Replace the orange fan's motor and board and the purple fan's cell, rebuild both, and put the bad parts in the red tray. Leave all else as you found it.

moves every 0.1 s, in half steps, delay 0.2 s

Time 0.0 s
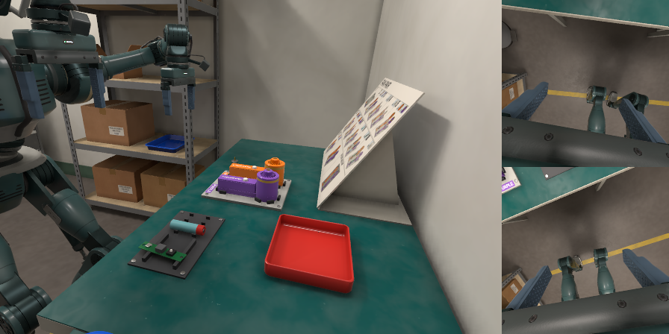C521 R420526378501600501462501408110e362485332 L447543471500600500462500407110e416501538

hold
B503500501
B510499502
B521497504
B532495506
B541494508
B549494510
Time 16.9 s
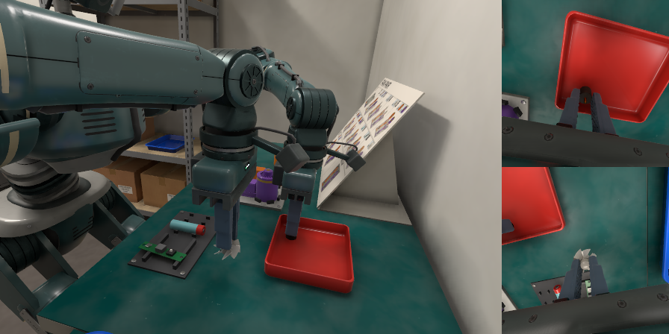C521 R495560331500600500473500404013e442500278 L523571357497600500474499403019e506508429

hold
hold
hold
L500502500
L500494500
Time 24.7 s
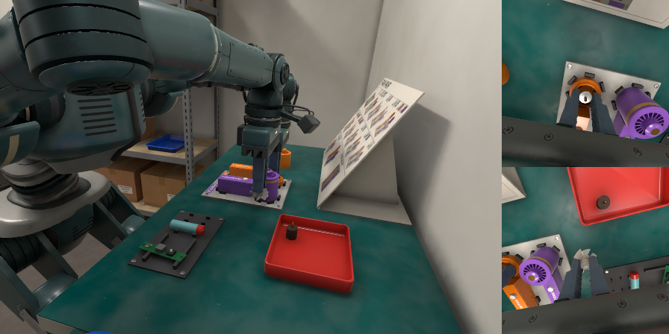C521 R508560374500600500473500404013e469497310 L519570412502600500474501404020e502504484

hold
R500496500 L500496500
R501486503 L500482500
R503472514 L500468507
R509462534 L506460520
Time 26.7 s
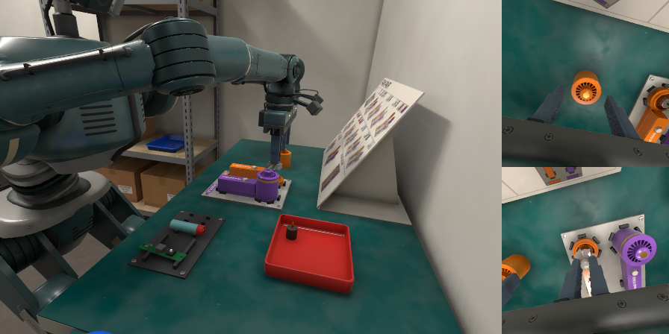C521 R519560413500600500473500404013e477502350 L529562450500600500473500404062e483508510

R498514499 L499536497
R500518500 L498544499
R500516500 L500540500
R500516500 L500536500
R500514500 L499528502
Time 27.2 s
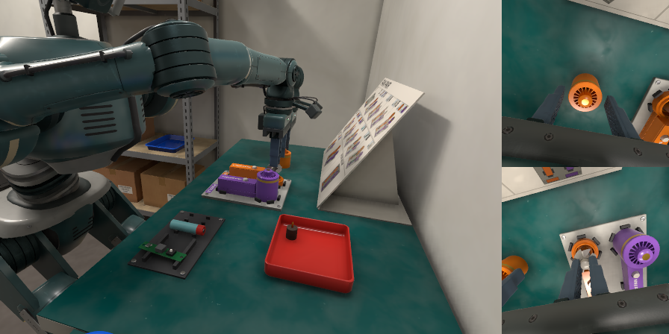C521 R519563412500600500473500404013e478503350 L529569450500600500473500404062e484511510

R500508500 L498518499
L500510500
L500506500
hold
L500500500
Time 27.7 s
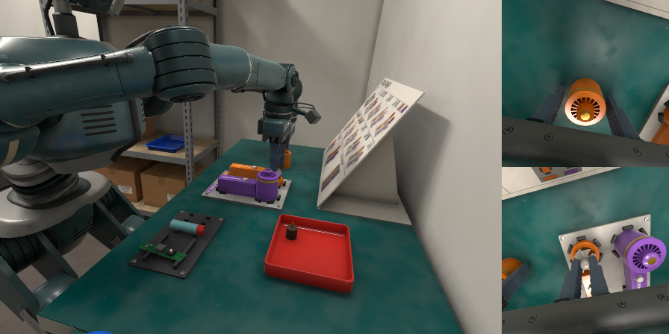C521 R519565412500600500473500404013e478504350 L529575450500600500473500404062e484512510

hold
R500502500499500502513 L500500500500500500478
hold
hold
hold
hold
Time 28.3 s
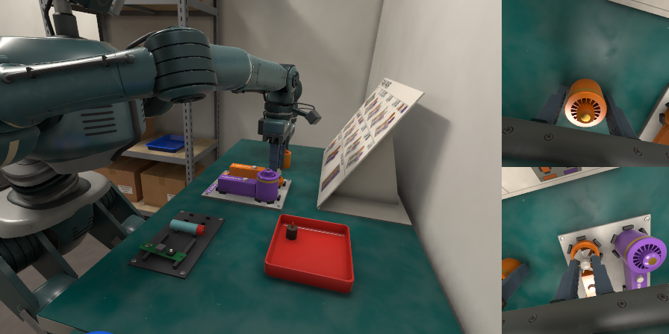C521 R519565413499600500473500404026e478505350 L529575450500600500473500404050e484512510

hold
R500498500 L500496500
R500486500 L501484498
R500470496500500500497 L500466496
R493458477 L496442483
R487458454 L493426467e515470481
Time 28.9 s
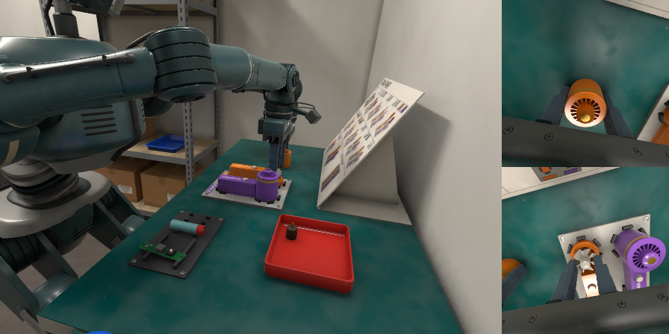C521 R519563412499600500473500404026e478503350 L529573449500600500473500404049e484511510

R480468428 L487434439e527460465
R475484413e488474404 L481454419
R475496406e481478400 L477478407
R475504406500500500500 L476492404499500502500
R475514413 L475500406
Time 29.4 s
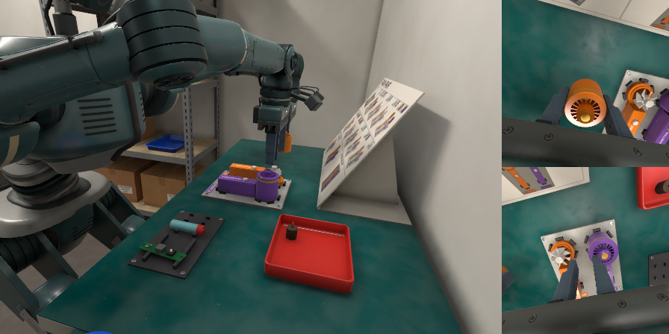C521 R514555396500600500473500404023e475496329 L525557435501600500473501404049e492503500

R478524424 L479506415
R486530451 L483510437
R493528477 L490510460
R497516493 L496506483
hold
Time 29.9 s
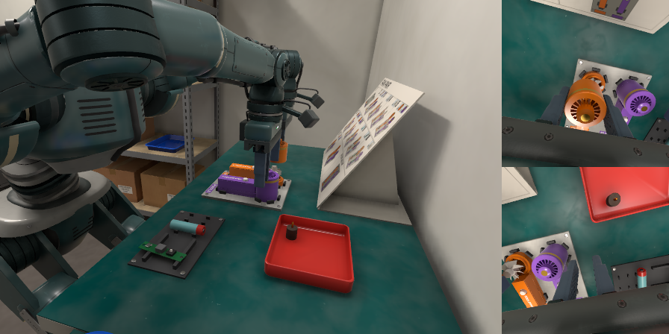C521 R509561377500600500473500404023e471497312 L520558414500600500473500404049e500500485

R500500500 L500500500
hold
L500502500
L498508499
L497514501
L497524501
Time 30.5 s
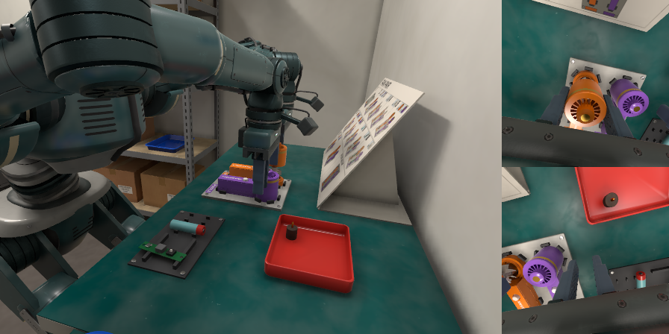C521 R508562376500600500473500404023e471498312 L519560412500600500474500404049e501501485

L500532500e502506501
L500532500
L500528500
L500524500
L500520500
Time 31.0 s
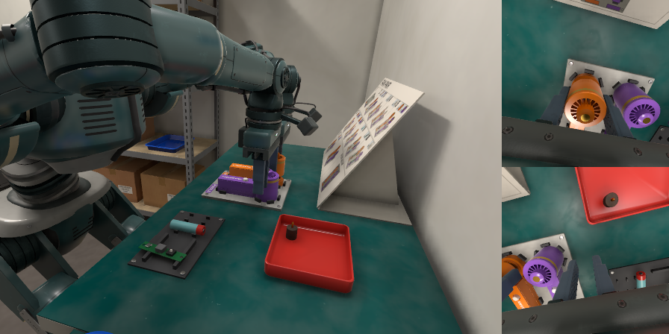C521 R508562376500600500473500404023e471498312 L519567412500600500473500404049e501503485

L500520500
L500524500
L500532500
L499540502
L499540502
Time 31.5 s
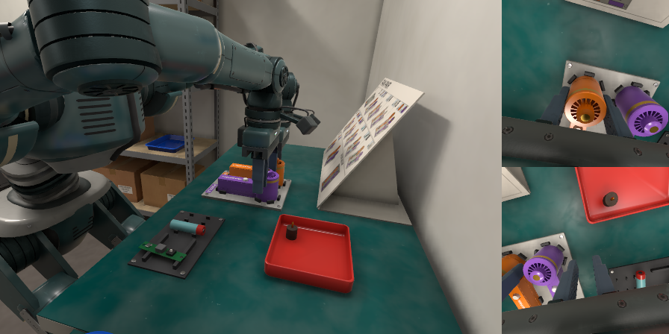C521 R508562376500600500473500404023e471498312 L519569412501600500474500404049e502504485

L497534501
L497512501
L497494501
L497490501
R500498500 L497488501
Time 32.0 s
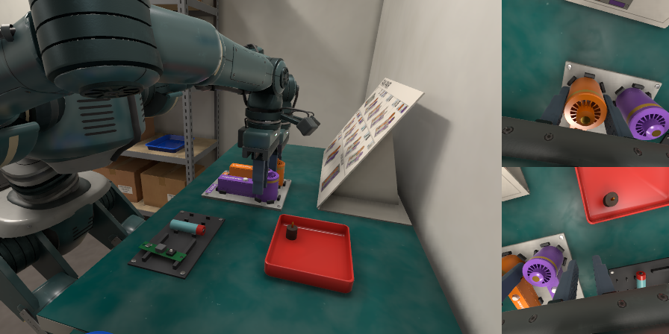C521 R508562376500600500473500404023e471498312 L519570412501600500474501404049e502505485

hold
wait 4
R497500501
hold
hold
hold
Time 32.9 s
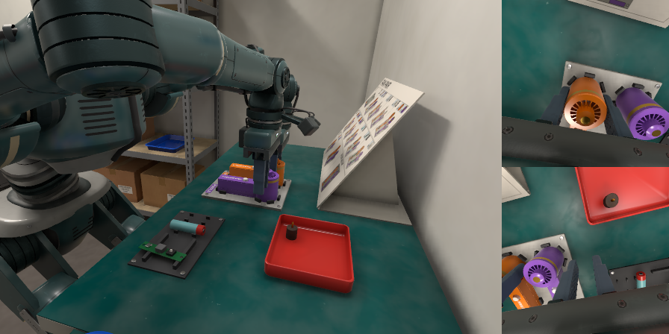C521 R508562376500600500473500404023e471498312 L519570412501600500474500404049e502505485

L500498500500500500500
hold
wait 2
L499498502500500500513
hold
hold
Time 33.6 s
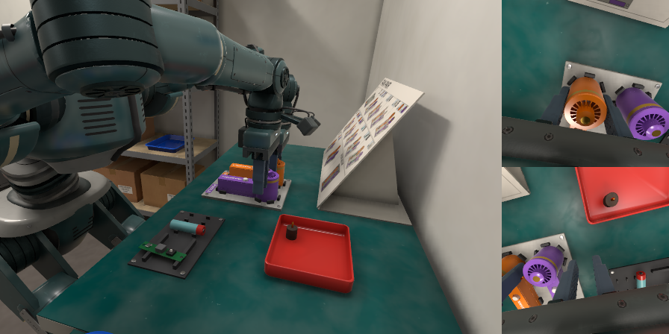C521 R508562376500600500473500404023e471498312 L519570412501600500474500404049e502505485

hold
L500492500
L500472500
L500448500
L500428500
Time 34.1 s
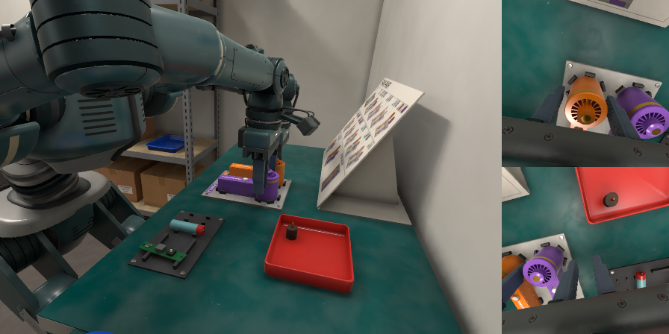C521 R508562376500600500473500404023e471498312 L519569412501600500474501404062e502504485

L486428503500498500476
L457450511e482472517
L437486517499500502500
L437522517
L453546515
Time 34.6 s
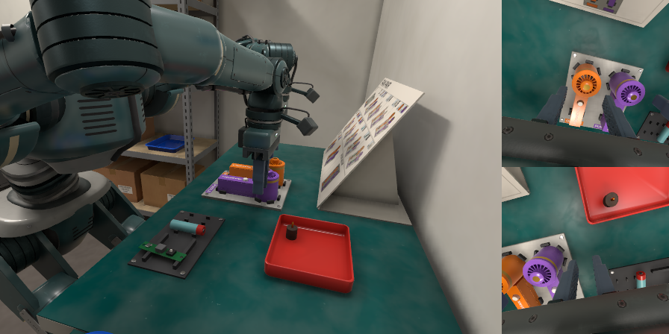C521 R508562376500600500473500404023e471498312 L513553414501600500474500403046e498498489

L474548507
L490536501
L497518501
hold
hold
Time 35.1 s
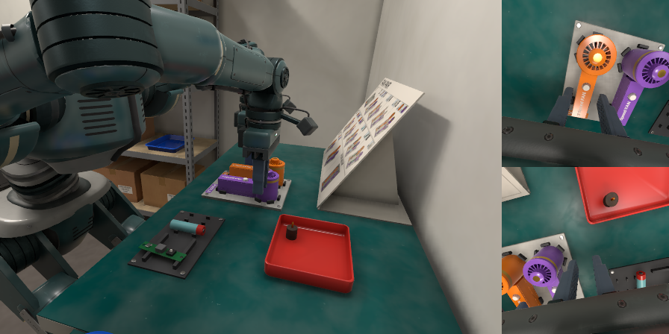C521 R508562376500600500473500404023e471498312 L504563416500600500474500403038e498502491

hold
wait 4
L501514498502500501500
L503526499
L502528501
R502500501 L499524502
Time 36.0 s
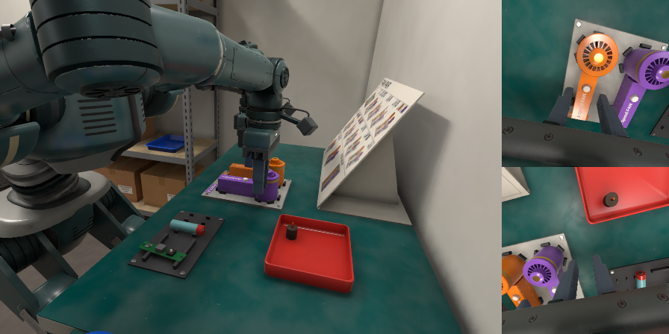C521 R508562376500600500473500404023e471498312 L505565416500600501474500403038e498503490

L500516500501502498500
L500510500
L498506499500500500500
hold
L500500500
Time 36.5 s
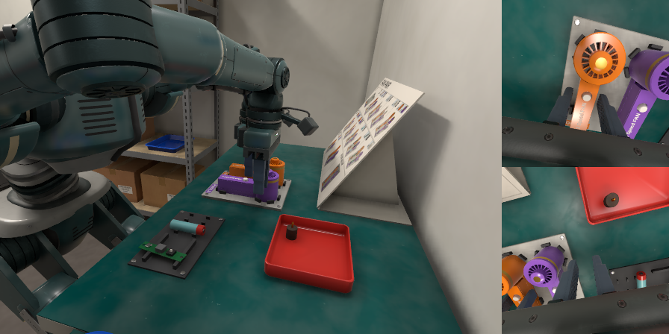C521 R508562376500600500473500404023e471498312 L505570416500600501473501404038e499505490

L500498500500500500478
hold
hold
hold
hold
